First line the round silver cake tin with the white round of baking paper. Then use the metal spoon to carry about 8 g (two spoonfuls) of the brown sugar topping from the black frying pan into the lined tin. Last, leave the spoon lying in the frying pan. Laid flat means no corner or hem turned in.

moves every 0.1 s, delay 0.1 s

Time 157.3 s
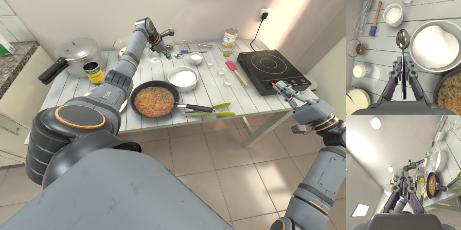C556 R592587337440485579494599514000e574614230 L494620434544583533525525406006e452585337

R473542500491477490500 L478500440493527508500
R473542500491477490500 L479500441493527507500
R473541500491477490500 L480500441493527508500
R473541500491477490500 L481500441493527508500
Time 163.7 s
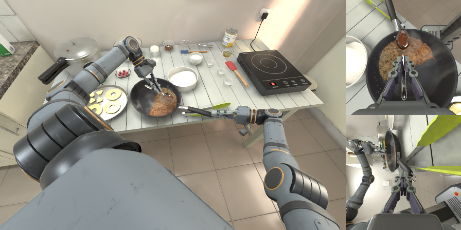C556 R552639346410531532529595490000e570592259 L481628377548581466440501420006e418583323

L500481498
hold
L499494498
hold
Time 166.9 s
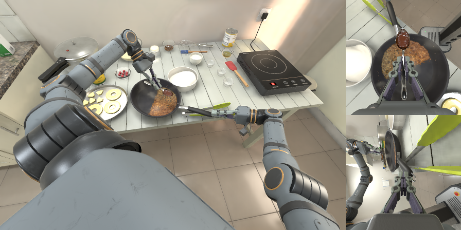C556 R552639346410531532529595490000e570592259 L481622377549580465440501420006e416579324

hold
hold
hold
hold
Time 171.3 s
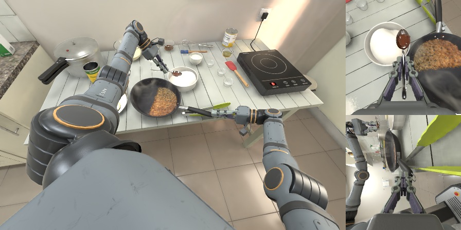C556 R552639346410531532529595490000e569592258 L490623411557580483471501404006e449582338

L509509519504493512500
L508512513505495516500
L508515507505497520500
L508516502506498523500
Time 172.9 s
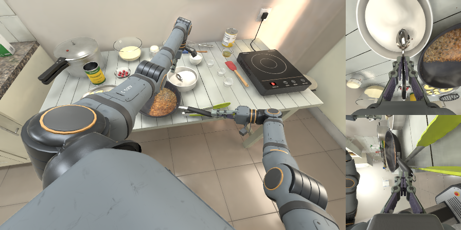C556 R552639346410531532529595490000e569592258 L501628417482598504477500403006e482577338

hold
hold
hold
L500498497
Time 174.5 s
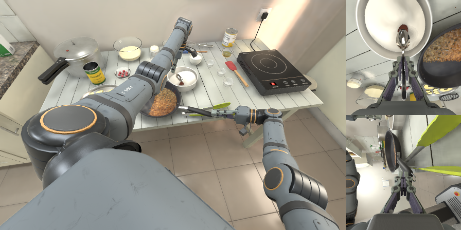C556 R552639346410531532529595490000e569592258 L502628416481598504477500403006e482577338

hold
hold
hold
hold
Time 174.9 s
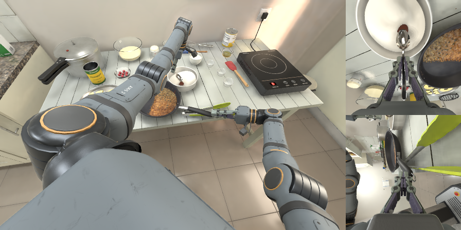C556 R552639346410531532529595490000e569592258 L502628416481598504477500403006e482577338

hold
hold
hold
hold
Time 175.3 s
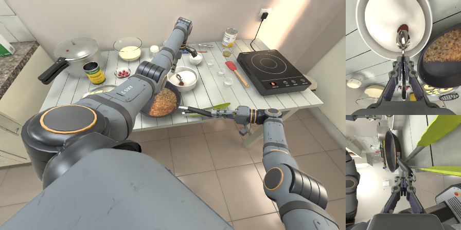C556 R552639346410531532529595490000e569592258 L502628416481598504477500403006e482577338

hold
hold
hold
hold
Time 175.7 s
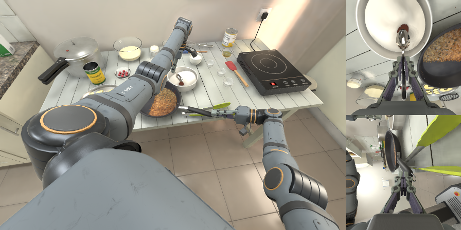C556 R552639346410531532529595490000e569592258 L502628416481598504477500403006e482577338

hold
hold
hold
hold
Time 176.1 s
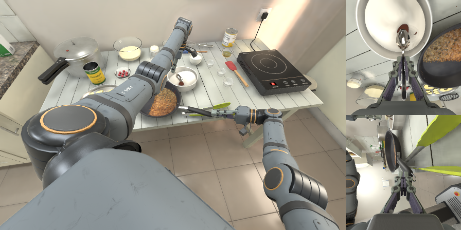C556 R552639346410531532529595490000e569592258 L502628416481598504477500403006e482577338

hold
hold
hold
hold
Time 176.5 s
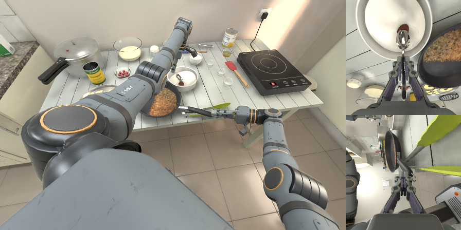C556 R552639346410531532529595490000e569592258 L502628416481598504477500403006e482577338

hold
hold
hold
hold
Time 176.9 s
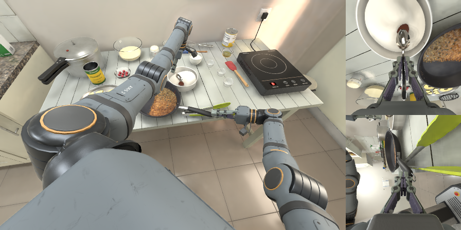C556 R552639346410531532529595490000e569592258 L502628416481598504477500403006e482577338

hold
hold
hold
hold
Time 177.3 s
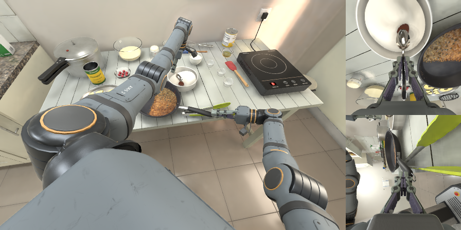C556 R552639346410531532529595490000e569592258 L502628416481598504477500403006e482577338

hold
hold
hold
hold
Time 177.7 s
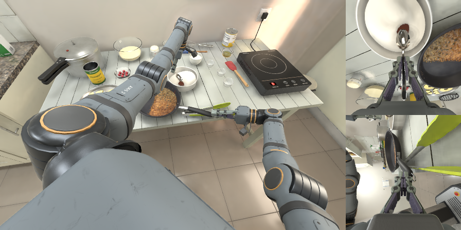C556 R552639346410531532529595490000e569592258 L502628416481598504477500403006e482577338

hold
hold
hold
hold
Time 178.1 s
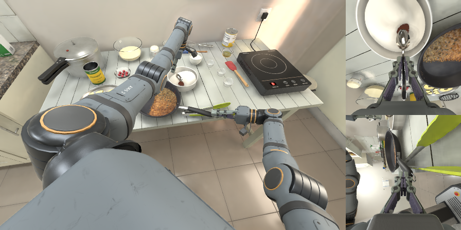C556 R552639346410531532529595490000e569592258 L502628416481598504477500403006e482577338

hold
L498495498500500498500
L497491498499500494500
L493485498498500488500
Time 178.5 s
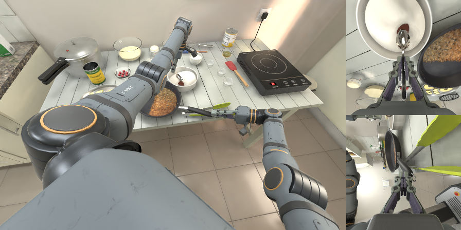C556 R552639346410531532529595490000e569592258 L502628416482598504477500403006e482577338

L489480496496501483500
L483480488495503481500
L479482479494506480500
L474488464494511482500
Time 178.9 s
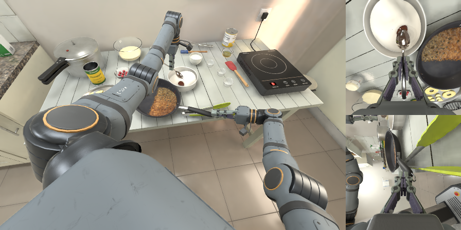C556 R552639346410531532529595490000e569592258 L498622415499600501476501403006e474580339

L470493453494515484500
L467498443494518487500
L466501438494519488500
L467503437494519489500
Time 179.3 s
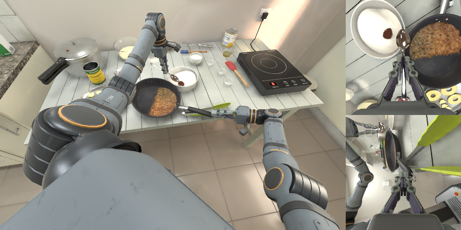C556 R552639346410531532529595490000e569592258 L489621402515599495462501407006e454590335

L470505440494519490500
L476509447494516492500
L482515456495513494500
L489522467497509497500
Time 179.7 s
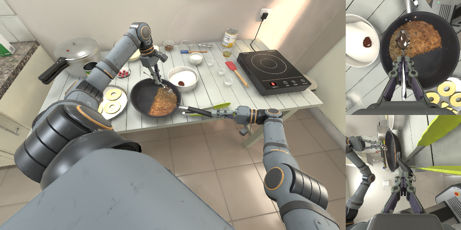C556 R552639346410531532529595490000e570592259 L481623386523596487446502416006e427587327

L494528478499506500500
L499533486501503502500
L501534492502501503500
L503530494502500502500
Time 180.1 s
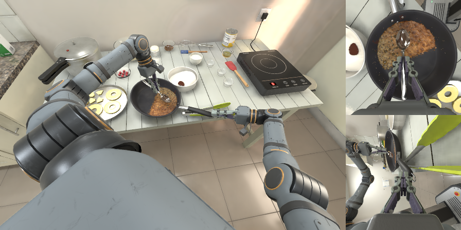C556 R552639346410531532529595490000e570592259 L479632379522596484440501420006e418583323

L503523495501500500500
L503516495499500498500
L504510496497500496500
L504506496497500494500
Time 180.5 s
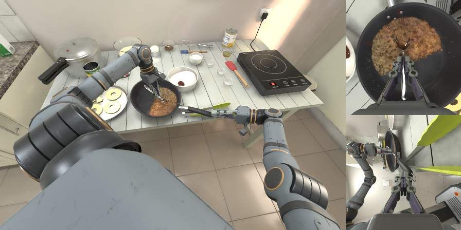C556 R552639346410531532529595490000e570592259 L480640378522596484440501420006e419588321

L505504496496500494500
L504504495496500494500
L504504495496500494500
L503503496495500492500
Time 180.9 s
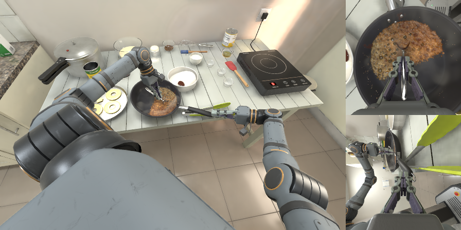C556 R552639346410531532529595490000e570592259 L481642377528594480440501420006e420589320

L502501497493500490500
L500495499491500487500
L498487500490500485500
L497478501490500486500
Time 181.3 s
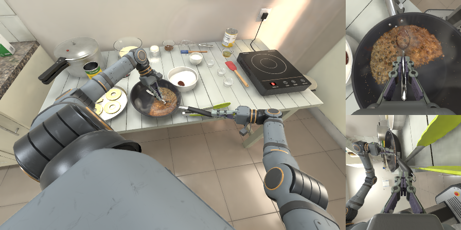C556 R552639346410531532529595490000e570592259 L482642376538588473440501420006e420590320

L497471500492500489500
L498464499495500493500
L499461499497500496500
L499461498
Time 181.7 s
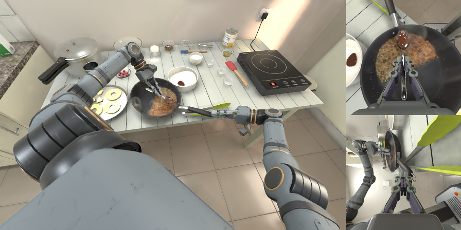C556 R552639346410531532529595490000e570592259 L481634377548581466441502420006e419587322

L499466498
L500474498
L500482498
L500489498
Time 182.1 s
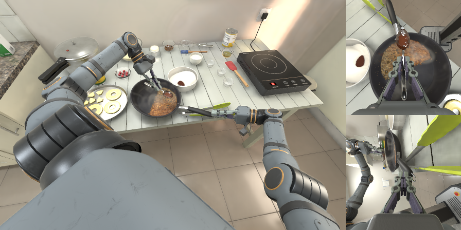C556 R552639346410531532529595490000e570592259 L481624377549580465440501420006e417581324

hold
hold
hold
hold
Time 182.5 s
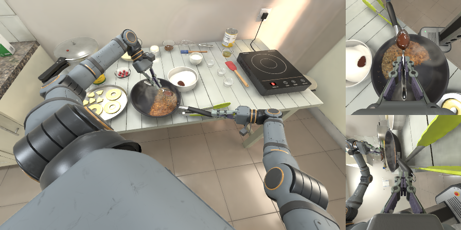C556 R552639346410531532529595490000e570592259 L481622377549580465440501420006e416579324

hold
hold
hold
R499497497 L500499500
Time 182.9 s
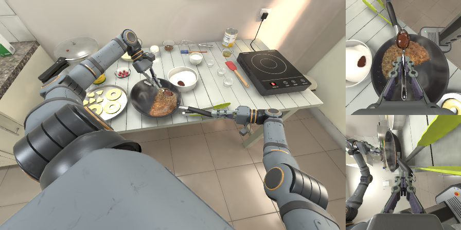C556 R552639346410531532529595490000e570592259 L481622377549580465440501420006e416579324

R498495497501500501500 L501499502500499500500
R498491498501500503500 L502499505500498500500
R497488499502500505500 L503499509500496500500
R496486499502500506500 L504499514501495500500
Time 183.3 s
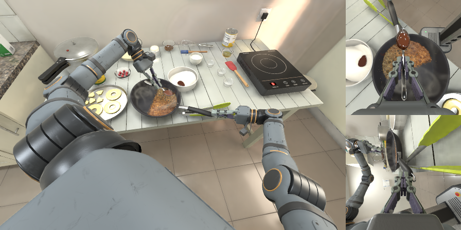C556 R552638346410529532528596490000e569593258 L481622378549580466441501419006e418581324

R496485499502500506500 L505499519501494500500
R496485498502500506500 L506499524501493500500
R496485498502500506500 L508499529500491500500
R496486499502500506500 L510499533500490500500
